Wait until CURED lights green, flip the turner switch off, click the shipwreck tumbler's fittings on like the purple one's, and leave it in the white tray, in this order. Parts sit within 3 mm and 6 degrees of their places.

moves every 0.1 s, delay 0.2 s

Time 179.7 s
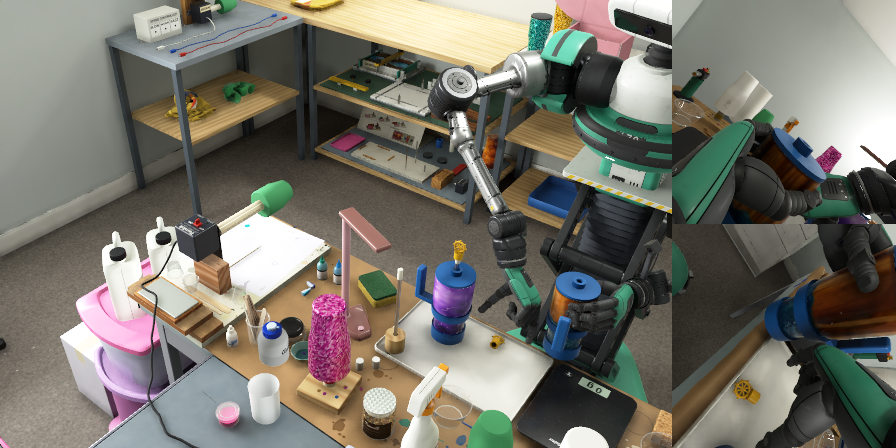C536 R592745497461590482578522441070t515489623i515605624m506544575r490540566l479539560e566652585 L619720492401505516517523596070t536494623i520407624m503411625r486414622l471415609e742690488

R500502502493499503500t500513500i500484501 L512497493
R500504502491499503500t500511500 L516497490
R500504503489498504500t500511500i500490500 L518497489
R500504503487498504500t500510500i500489500 L518497490
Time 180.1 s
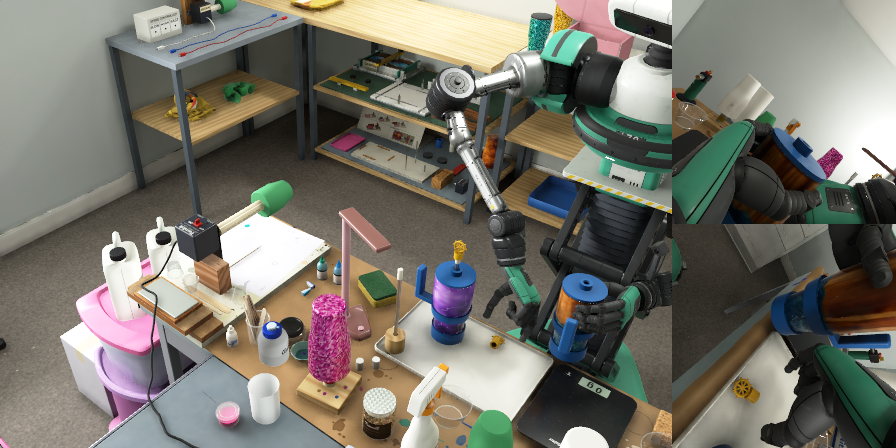C536 R591746498459587475578520440047t515505624i515590626m506543574r490540566l479539560e565653587 L623720489401505516517523596070t536494623i520407624m503411625r486414622l471415609e744688488

R499505503486498505500i500488500 L515497492
R498505503486497505500i500490500 L511497494
R498504503487497505500t500502500i500495500 L506498497
R499504503487498505500t500502500i500497500 L502499499
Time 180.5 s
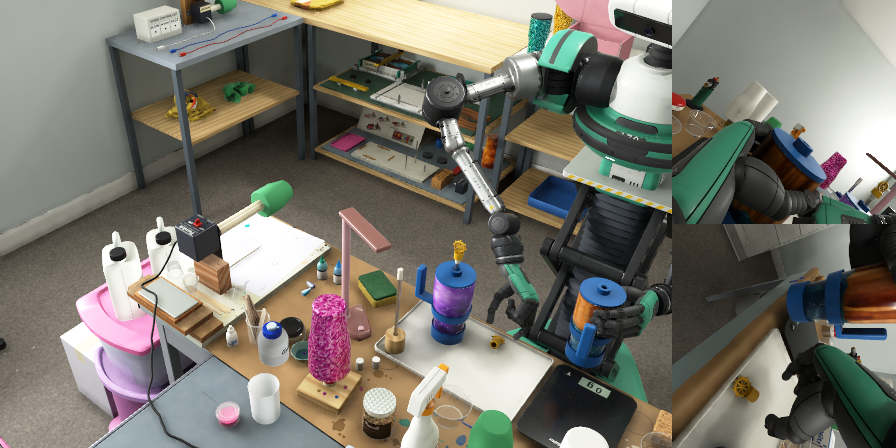C536 R591748498454577456579513440029t515516624i515576625m506543574r490540566l479539560e563665599 L630719485401505516517523596070t536494623i520407624m503411625r486414622l471415609e751683488

R499505502486498505500t500503500
R499505502486498505500t501500500i500498500
R498505502486498505500t501505499i501493499m500500499r500500499l500500499
R499505503486497505500t501500500i500499500m500501500r499500500l500499500
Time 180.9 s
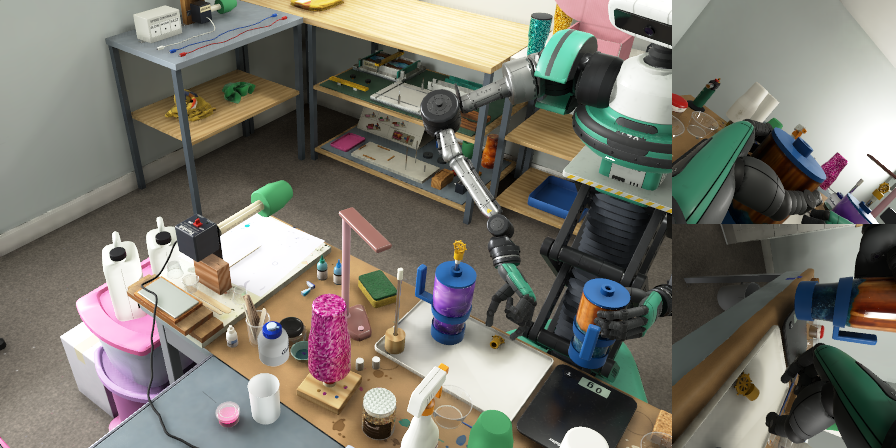C536 R590750499451566443580508440026t515518624i515574626m506543574r490540566l479539560e565675607 L630719485401505516517523596070t536494623i520407624m503411625r486414622l471415609e751682488

R499506503487497505500t500505499i500495499r500500499
R499507502488498504500t499500500i499503500m500500501r500500501
R499508501491499504500
R499510501493499503500t500499501
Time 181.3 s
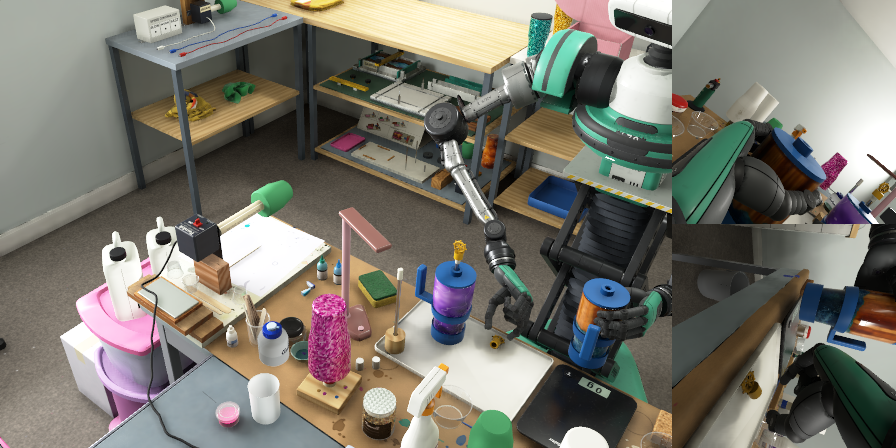C536 R590752499450552431582502442021t516521624i515570625m506544574r490540566l478539560e571688618 L630719485401505516517523596070t536494623i520407624m503411625r486414622l471415609e751682488

R499511501
R500512501498500501500
R500509500
R501507500 Li501540495m501520496r500508499l499501500
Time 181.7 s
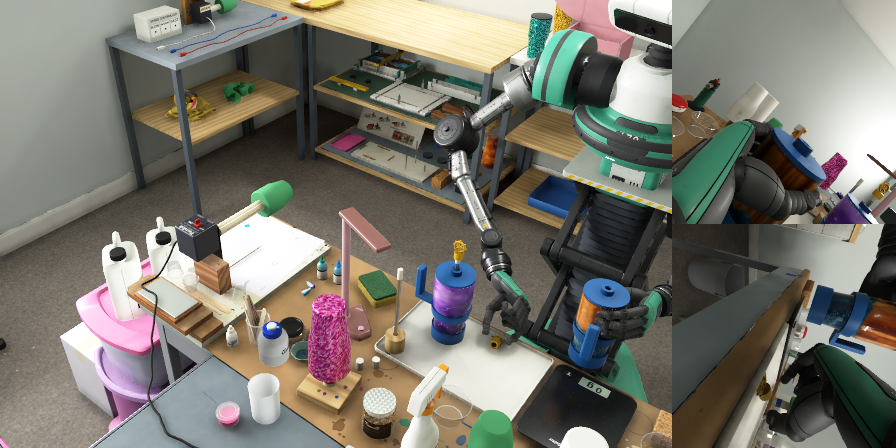C536 R589756499449544426582500443023t515520625i515573625m506543574r490540566l478539560e581700624 L630719485401505516517523596070t536494623i520407624m503411625r486414622l471415609e751682488

hold
R501501500
Ll500499500
hold
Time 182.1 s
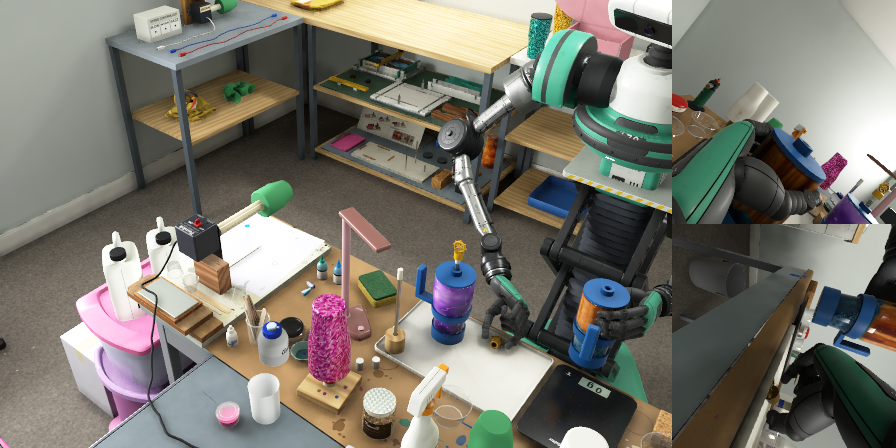C536 R589758499449544426582500443023t515520625i515573625m506543574r490540566l478539560e583702624 L630719485401505516517523596069t536494623i520407624m502412625r485414622l470415609e751682488

R500499501t500504500i500499500
R500500501t500505500i500496500 Lm501519497l502501500
R500501501
R501502501t500504499r500500499l501501500
R501503501t500501500i500499500 Lm502519497l497501500
R501503501t500503500i500498500
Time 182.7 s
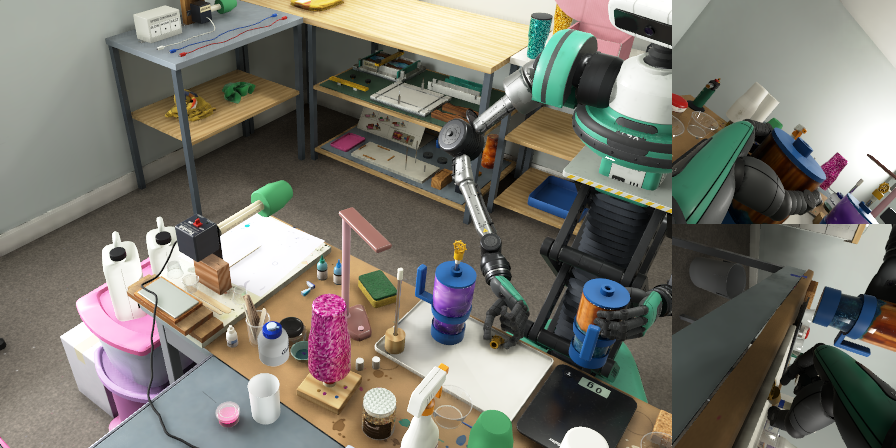C536 R589759500449544426582500443017t515525625i515570625m506543574r490540566l478539560e583702624 L630719485401505516517523596069t536494623i520407624m502412625r485414622l472415609e751682488

R500503501t500507499i501493499m500500498r500500498l500500498 Lr501509499l497500500
Rt500499500i500499500m500501500r500500501l500499500 Ll499498500
Rr500500501 Ll504499500
Rm500500501l500500501
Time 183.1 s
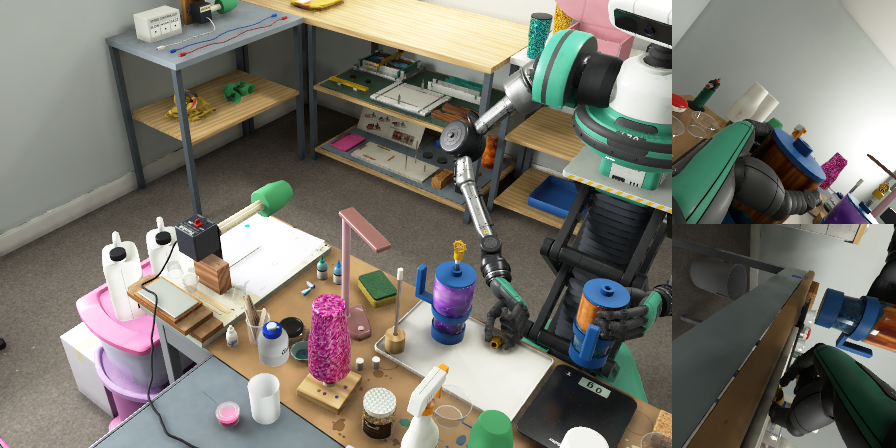C536 R589760500449544426582500443010t515529624i516566625m506543573r490540565l479539559e584703625 L630719485401505516517523596069t536494623i520407624m502412625r485414622l468415609e751682488

Ll503502500
hold
hold
Ll497500500
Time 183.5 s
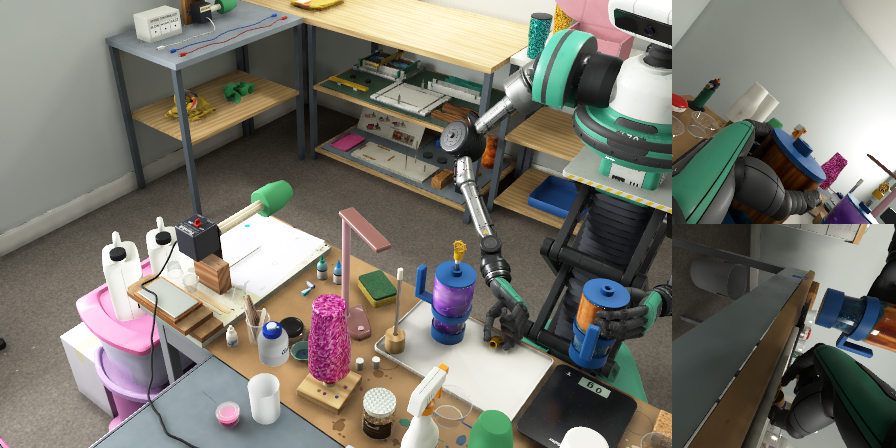C536 R589760500449544426582500443016t515525624i515569625m506543574r490540566l479539560e584703625 L630719485401505516517523596069t536494623i520407624m502412625r485414622l472415609e751682488

hold
hold
R500500501t500504500i500498500 Lt492440481l503499500
R501500502t500506500i500496500
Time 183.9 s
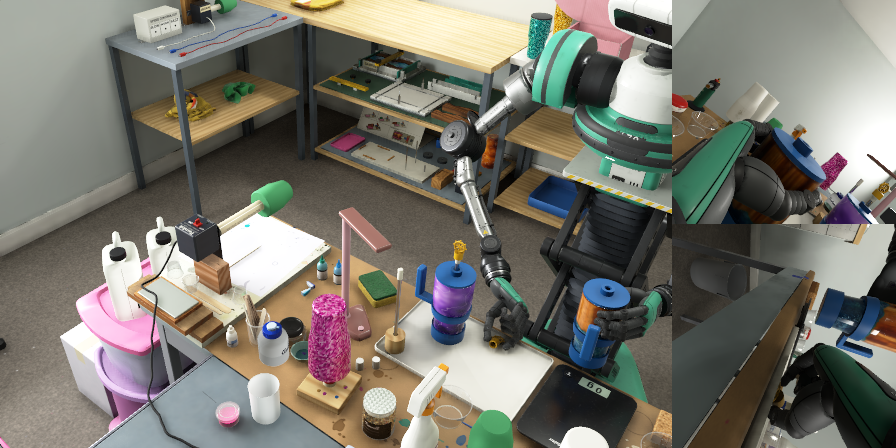C536 R589760500449544426582500443016t515525624i515569625m506543574r490540566l479539560e584703625 L630719485401505516517523596069t536494623i520407624m502412625r485414622l470415609e751682488

hold
Rt500505500i500496500 Ll501503501
R500500501t500504500i500496500
Rt500504500i500496500 Lt494440481l496503501
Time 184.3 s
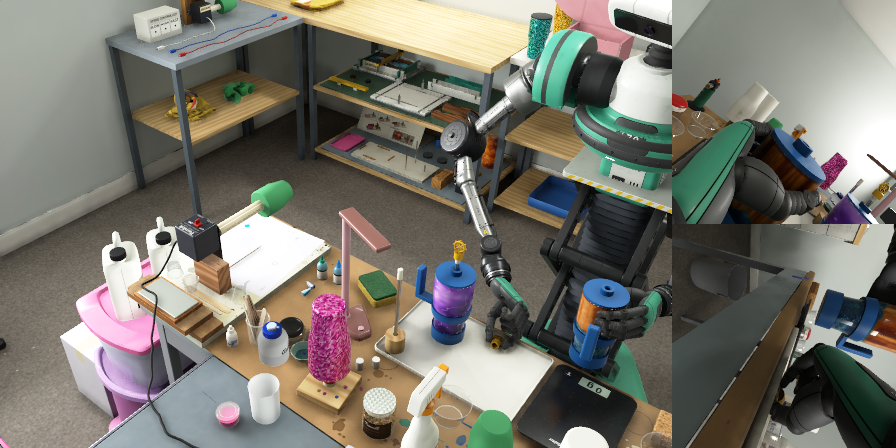C536 R590760500449544426582500443009t515530624i516565625m506543574r490540566l479539560e585703625 L630719485401505516517523596070t535494624i520407624m502411625r485414622l473414609e751682488

Rt500500499i500499500
Rt500504499i500496499r500500499l500500499
Rt501507498i501493498m500500497r500500497l500500497
Rl501500497
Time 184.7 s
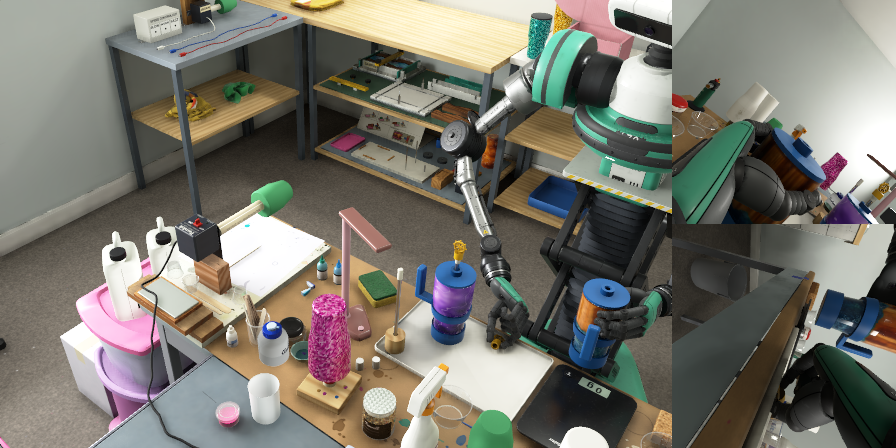C536 R590761501449544426582500443006t515532624i515564626m506543574r490540566l479539560e585704625 L630719485401505516517523596070t535494624i520407624m502412625r485414622l469416610e751682488

Rt501507498i501492498m500500497r500500497
Rm500500497r500500497l501501498 Lt493440481l501501500
Rt501507498m500500497r500500497l500500498
Rm500500497r500500497l500500498
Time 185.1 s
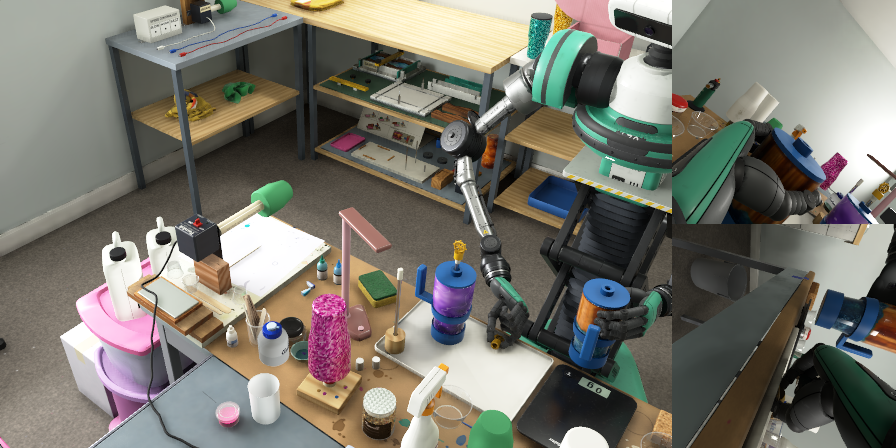C536 R590761501449544426582500443005t515533624i515563625m506543571r490540563l479539557e585704625 L630719485401505516517523596070t535494624i520407624m502412625r485414622l469416610e751682488

R500499501i501492498m500500497r500500497l500500498
R500495500t500508498m500500497l500501498
R500492500500500499500m500500497r500501497l500501498 Ll502501500
R500489499500502498500m500500497l500501498
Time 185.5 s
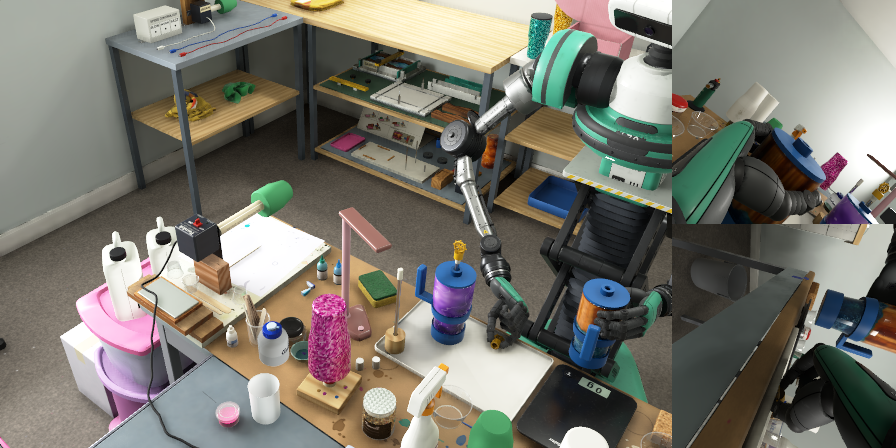C536 R590760501449544426582500443005t515533624i515562625m506544567r490540559l479540554e585703625 L630719485401505516517523596070t535494624i520407624m502412625r485414622l470416610e751682488

R501488499500504496500i501491497
R502489497499507492500t501509497m500501498r499501499l500501499
R502492496499509490500l500501499
R502495496499511488500r499501499
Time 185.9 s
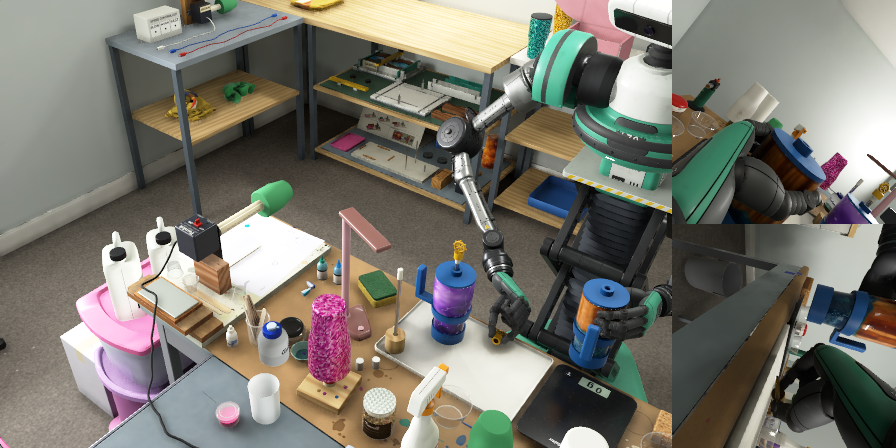C536 R590756500448546428580496440005t515533624i515562625m506544564r490541557l478541552e582701625 L630719485401505516517523596070t535494624i520407624m502412625r485414622l471415610e751682488

R502496495499512487500r500502499
R503497495499512486500
R503497495499513486500
R502498495498513486500e512510497
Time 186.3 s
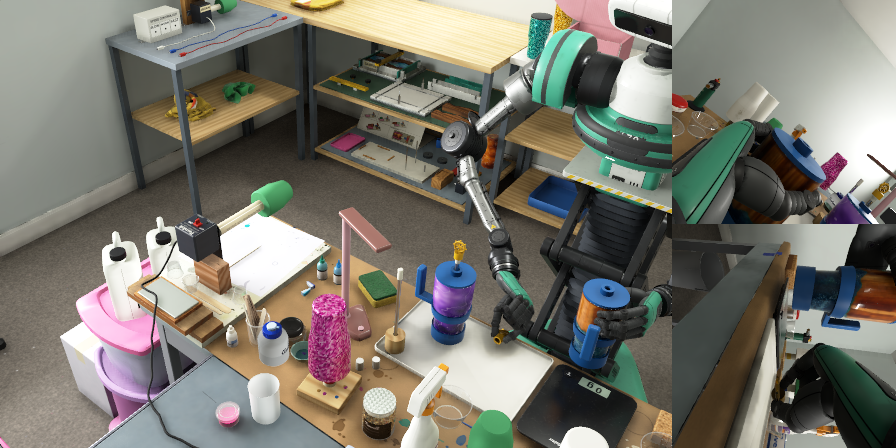C536 R590754498446555436567482428005t515534624i515562625m506545563r490542556l478542551e585704625 L630719485401505516517523596070t535494624i520407624m502412625r485414622l471415610e751682488

R502498495498513486500e512510496
R501497495499512487500e513510496 Le498498498
R502497495499512486500e515511496
R502497494499512486500e515510495
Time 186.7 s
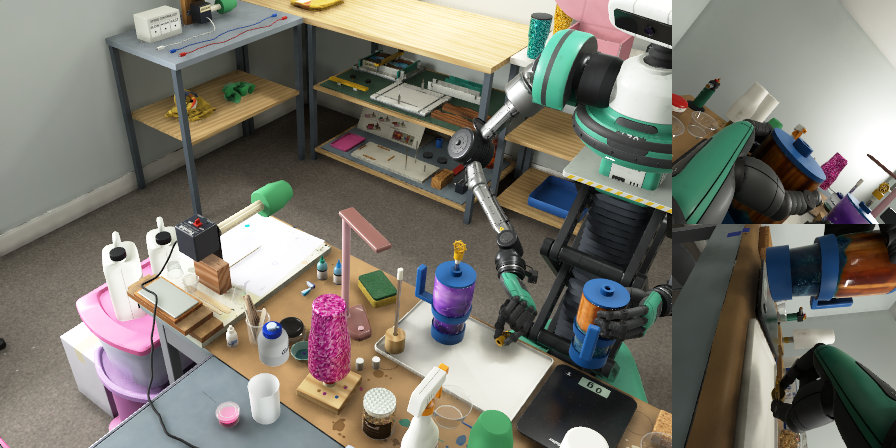C536 R591754497447565445547468418005t515534624i515562625m506545563r490543556l478542551e590708624 L630719485401505516517523596070t535494624i520407624m502412625r485414622l471415610e751682488

R502498495499513486500e515510494
R501497495499513487500
R502498495499513487500
R502498495498512486500
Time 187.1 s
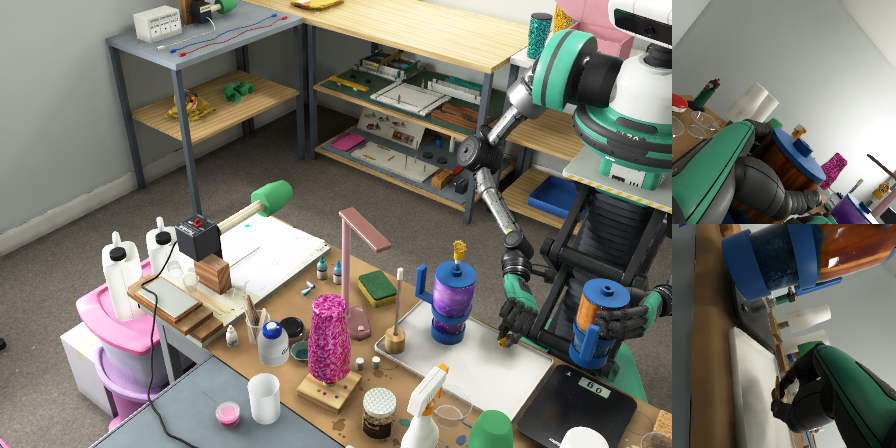C536 R592754495453575453524460412005t515534624i515562625m506545563r490543556l478542551e596712622 L630719485401505516517523596070t535494624i520407624m502412625r485414622l471415610e751682488

R501498495498512486500
R501498495499512486500
R501499495499511486500
R500499495498511485500
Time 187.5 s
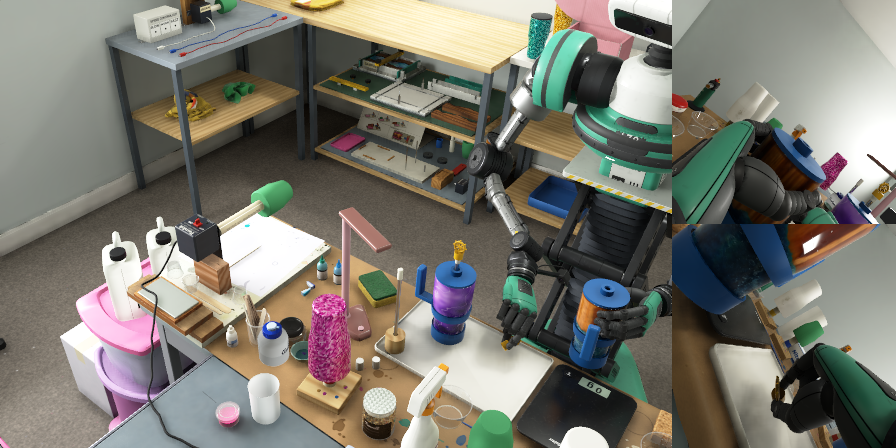C536 R593753493461582459499455411005t515534624i515562625m506545563r490543556l478542551e603716619 L630719485401505516517523596070t535494624i520407624m502412625r485414622l471415610e751682488

R500500495497511485500
R500500496497510485500
R501501496498510484500
R500500495498510484500
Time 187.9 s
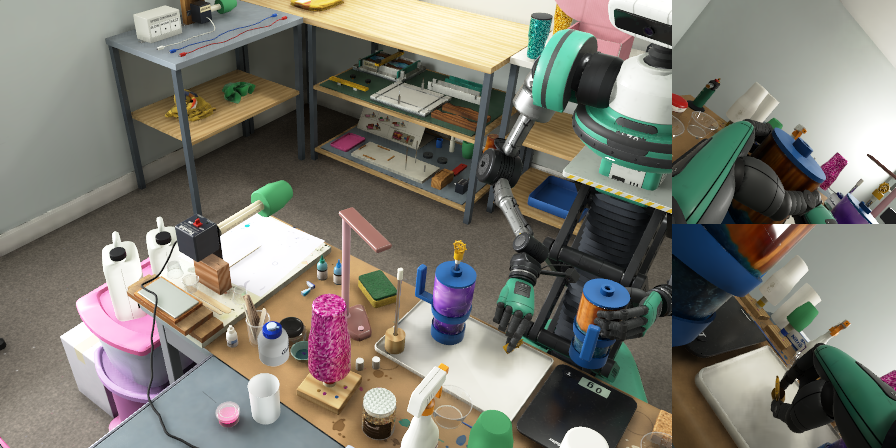C536 R594754490474589462475456414005t515534624i515562625m506545563r490543556l478542551e609719615 L630719485401505516517523596070t535494624i520407624m502412625r485414622l471415610e751682488

R500501495498510485500
R500501495497510485500e507502492
R500501496497510485500e502500493
R499500496498510484500e497498493
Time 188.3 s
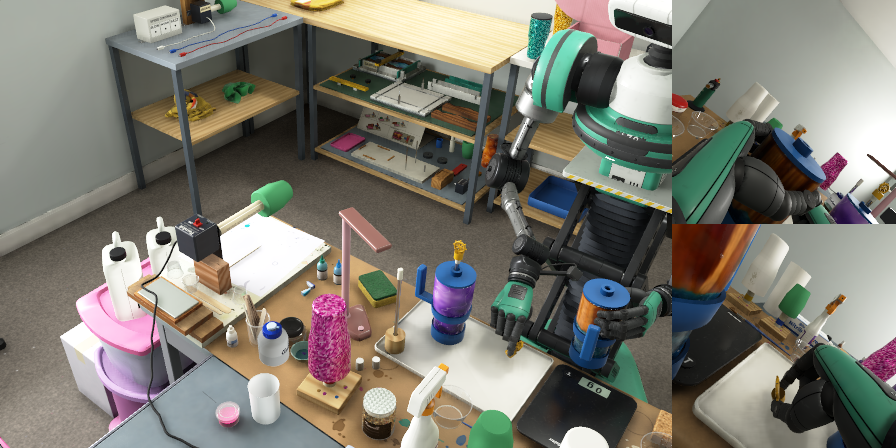C536 R594755488489592462454461420005t515534624i515562625m506545563r490543556l478542551e614720612 L630719485401505516517523596070t535494624i520407624m502412625r485414622l471415610e751682488

R500501495498510484500e495498493
R500502495498510485500e495498493
R500502496498510485500e500500494
R501501496497510484500e500499494
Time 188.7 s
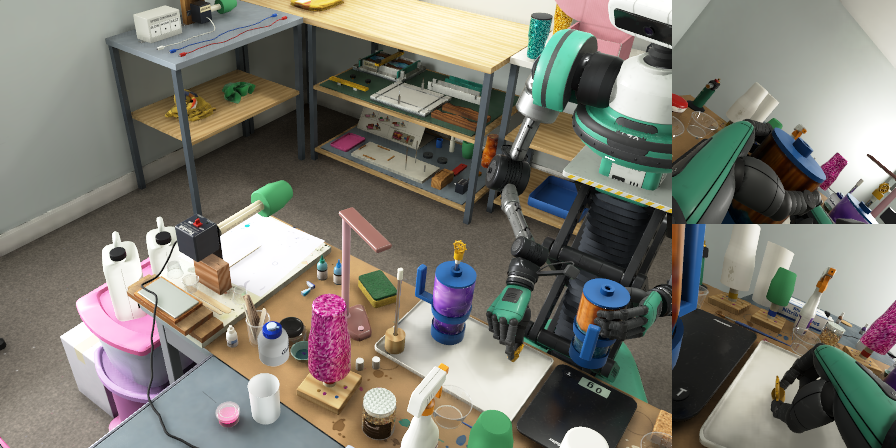C536 R595755486505591459435472430005t515534624i515562625m506545563r490543556l478542551e613720609 L630719485401505516517523596070t535494624i520407624m502412625r485414622l471415610e751682488

R501502496497510484500e497499495
R500501496498509486500e493497495
R500501497499508488500e493497496
R500500498499507490500
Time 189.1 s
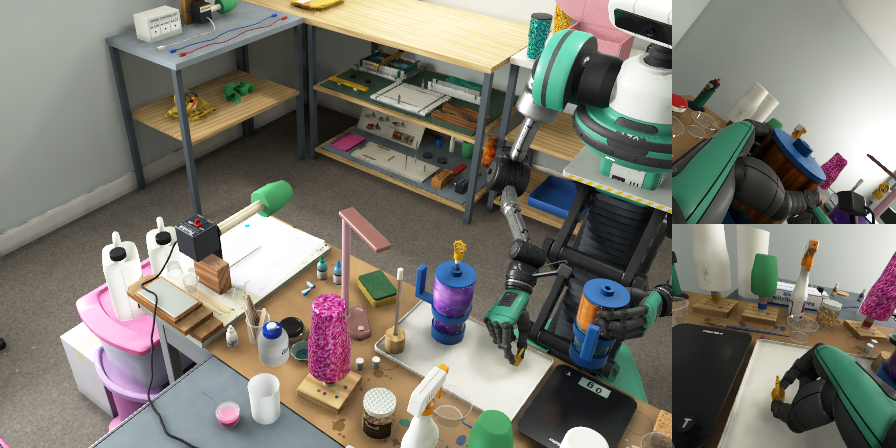C536 R595756484519587454420486441005t515534624i515562625m506545563r490543556l478542551e612719607 L631719485401505516517523596070t535494624i520407624m502412625r485414622l471415610e751682488

R500501499499505492500
R500500499
hold
hold
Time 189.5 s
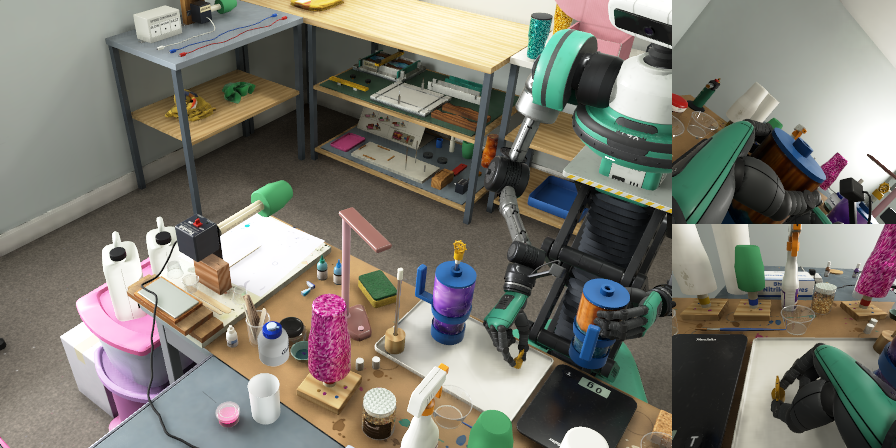C536 R596756483526583451414496449005t515534624i515562625m506545563r490543556l478542551e611719605 L630719485401505516517523596070t535494624i520407624m502412625r485414622l471415610e751682488

hold
R500501501499500499500
R500503501498500498500
R499505501497500497500 Lr502509500l502500500
R499506501497500498500
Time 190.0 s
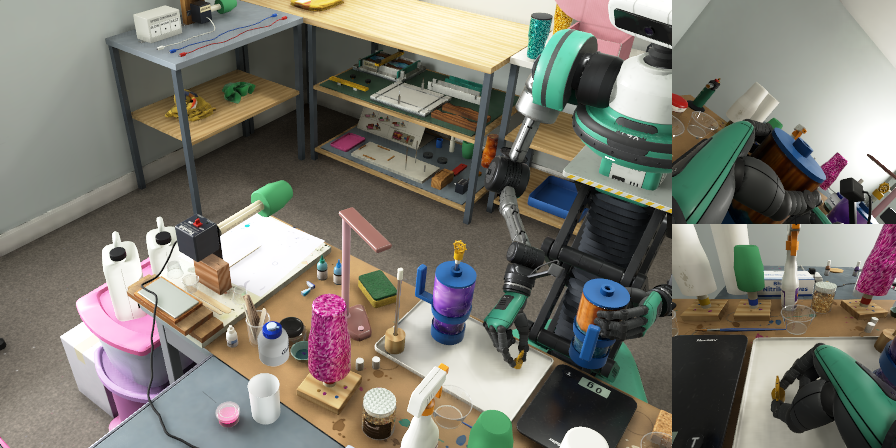C536 R596757483527582450414497449005t515534624i515562625m506545563r490543556l478542551e612719605 L630719485401505516517523596070t535494624i520407624m502412625r485414622l471415610e751682488

R499506501498500498500
R500505501498500498500
R500503501
R501502501t502509498i501490497
